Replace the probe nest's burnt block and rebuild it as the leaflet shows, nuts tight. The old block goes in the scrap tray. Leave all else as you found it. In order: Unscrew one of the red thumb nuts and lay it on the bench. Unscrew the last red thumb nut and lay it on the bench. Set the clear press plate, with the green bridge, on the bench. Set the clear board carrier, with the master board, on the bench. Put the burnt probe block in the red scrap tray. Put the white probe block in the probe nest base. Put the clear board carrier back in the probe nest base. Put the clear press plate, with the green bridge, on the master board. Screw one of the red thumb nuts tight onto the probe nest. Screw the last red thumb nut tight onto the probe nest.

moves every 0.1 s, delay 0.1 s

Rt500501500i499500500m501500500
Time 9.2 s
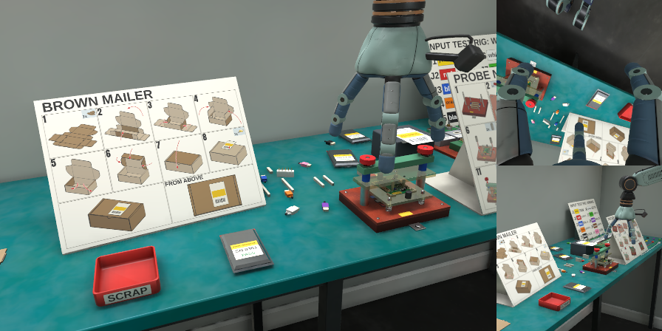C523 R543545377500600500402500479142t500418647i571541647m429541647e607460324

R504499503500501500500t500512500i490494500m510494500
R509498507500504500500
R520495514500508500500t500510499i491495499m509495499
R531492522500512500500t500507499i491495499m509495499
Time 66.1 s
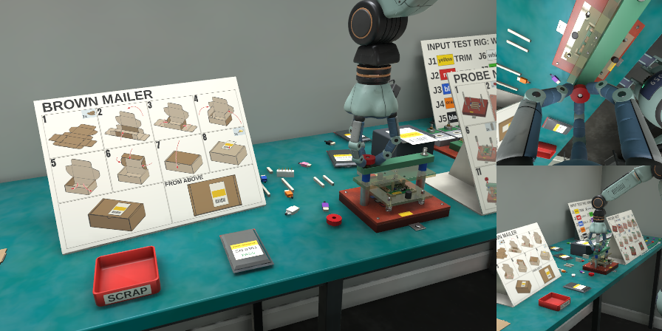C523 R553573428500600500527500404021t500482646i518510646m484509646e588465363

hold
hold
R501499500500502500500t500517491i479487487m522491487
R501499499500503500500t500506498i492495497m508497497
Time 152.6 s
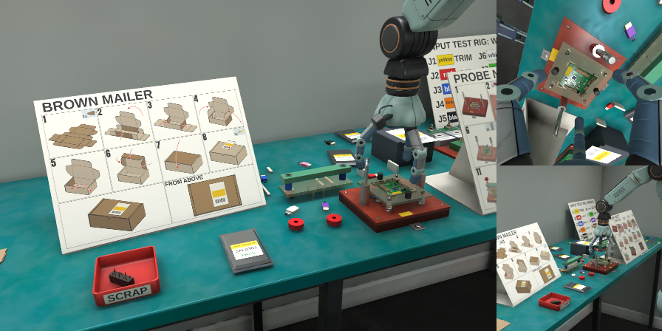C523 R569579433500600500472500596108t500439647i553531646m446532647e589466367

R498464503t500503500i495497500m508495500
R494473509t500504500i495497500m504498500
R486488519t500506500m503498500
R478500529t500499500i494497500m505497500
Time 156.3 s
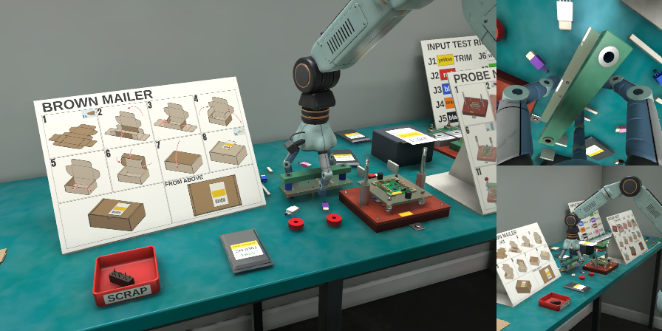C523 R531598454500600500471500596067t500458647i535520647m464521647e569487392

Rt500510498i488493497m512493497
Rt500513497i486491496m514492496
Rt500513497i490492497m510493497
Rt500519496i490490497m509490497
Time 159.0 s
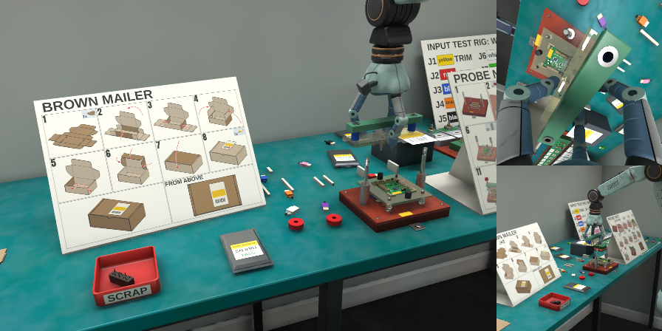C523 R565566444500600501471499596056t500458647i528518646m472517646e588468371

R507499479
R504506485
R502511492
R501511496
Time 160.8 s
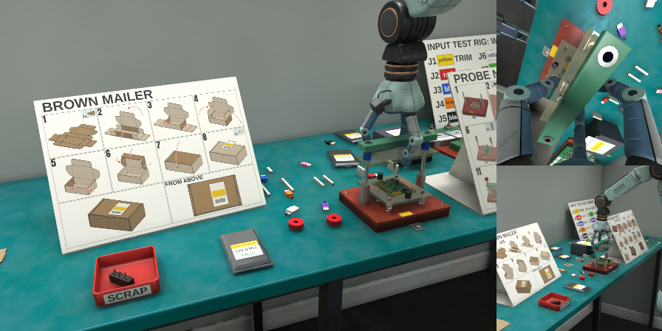C523 R568574435500600500471500596056t500458647i528518646m472517646e590465365

R500505500
R500505500
R500505500
R500505500
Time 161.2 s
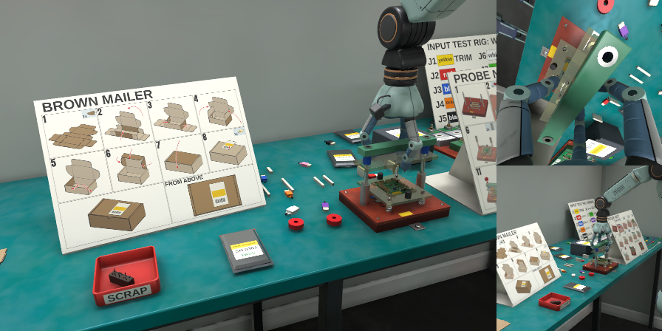C523 R568576435500600500471500596056t500458647i528518646m472517646e589466366

R500505500
R500505500
R500505500
R500505500
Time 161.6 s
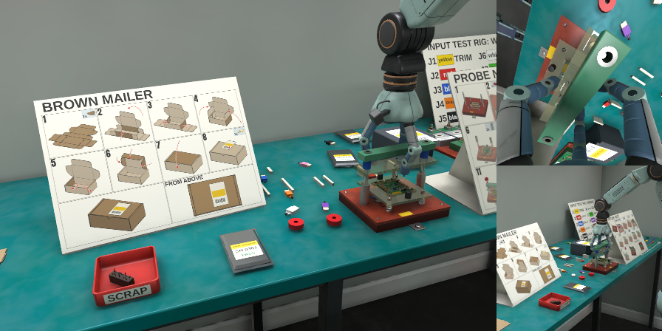C523 R568579435500600500471500596056t500458647i528518646m472517646e589466367

R500505500
R500505500
R500505500
R500505500
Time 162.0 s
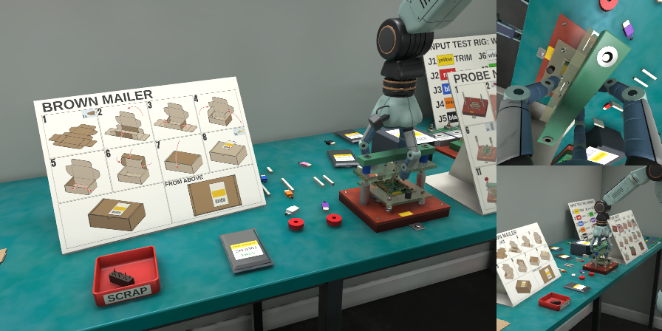C523 R568581435500600500471500596056t500458647i528518646m472517646e588467369

R500505499
R500505499
R500505500
R500505500
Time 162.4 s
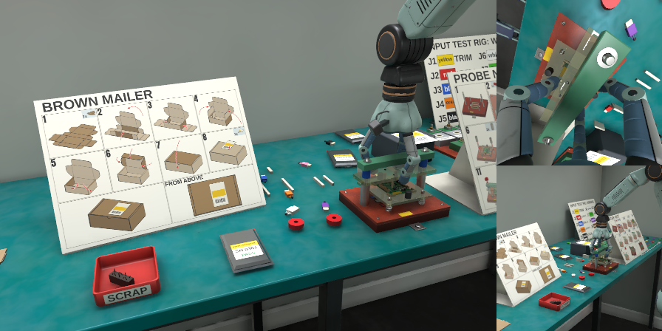C523 R568584435500600500471500596056t500458647i528518646m472517646e588467370

R500505500
R500504500
hold
hold
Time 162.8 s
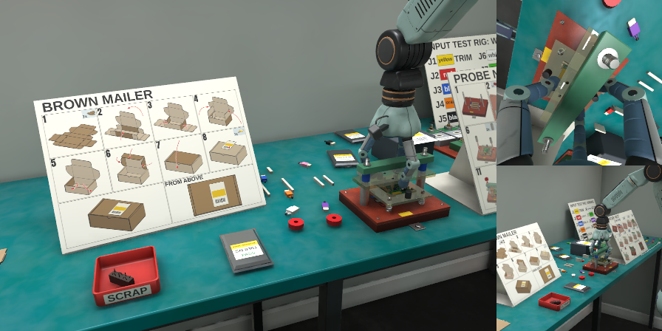C523 R568586435500600500471500596056t500458647i528517646m472517646e588468371

Rt500507499i500496500m500496500
R500500500t500500501i499500500m500500501
Rt500498500i502501500m498501500
R500498500t500498500i503501500m497501500
R500492500
R500484500
R500471500
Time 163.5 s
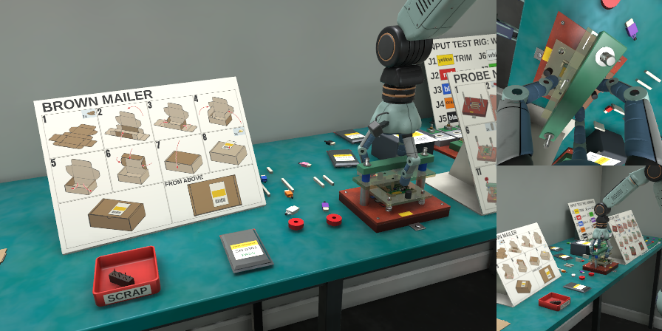C523 R568583435500600500471500596061t500456647i530519646m469519646e588468370

R500460500t500503499i504502500m497502500
R497459499m496502500
R494466497500497500500i504501501
R487477495499487500500
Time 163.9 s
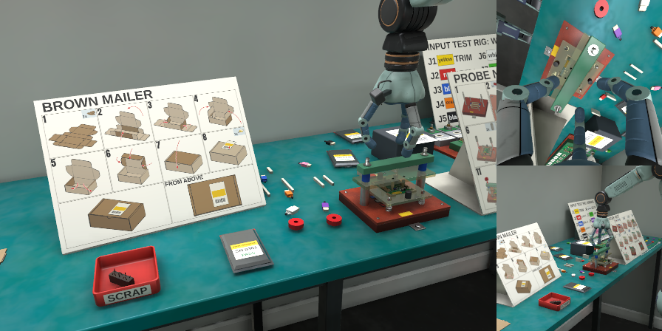C523 R567567435500600501471499596064t500458646i533521646m466520646e590464363

R480487493499475500500t500501500
R468495489500461500500
R459499486500450500500
R453501484500444500500m499500501
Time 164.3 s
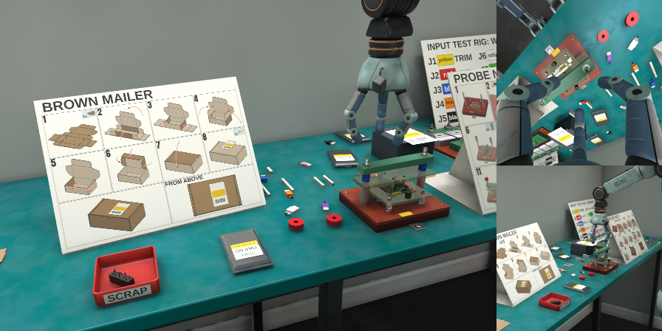C523 R556562431500600501431500573065t500459646i535520647m465521646e590463359

R452502483499443500500
R451502482499443500500
R451502483500443501500
R453503483500443501500
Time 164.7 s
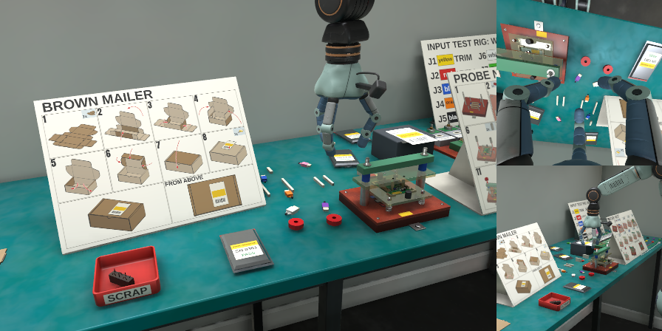C523 R536563424501600500400501496066t500459646i535520647m464521647e586465362

R457505484499446501500
R467509488499459501500
R477515492500474501500
R487526496500487501500
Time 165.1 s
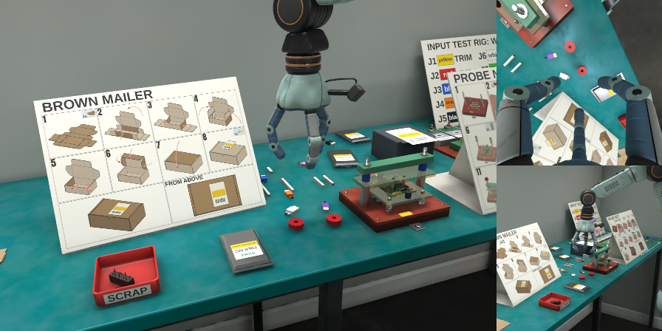C523 R519566418501600500426501432066t500459646i535520647m464521647e578467365

R494535498
R499543499
R500545500
R500536500
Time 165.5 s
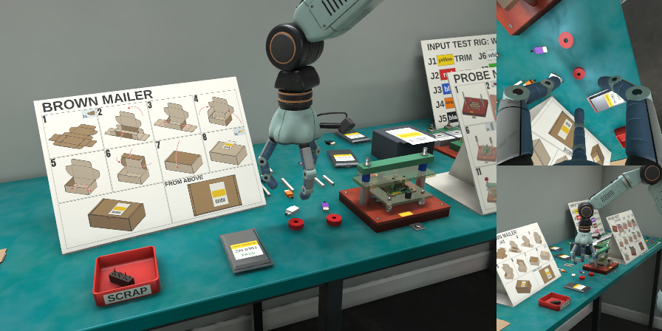C523 R516582417500600500431500427066t500459646i535520647m464521647e572471369

R500525500
R500513500
R501507500
hold
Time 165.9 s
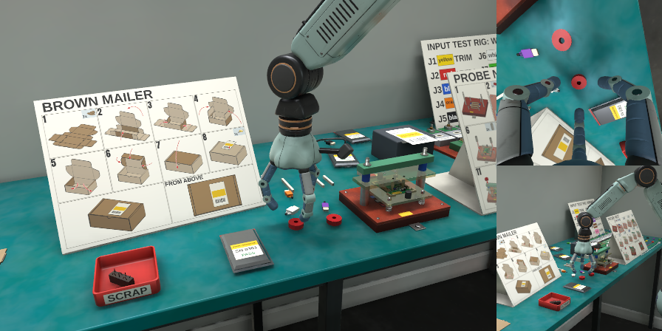C523 R516592417500600500431500427066t500459646i535520647m464521647e568474374

hold
hold
R500507500t500511500i490494500m511494500
R501514500
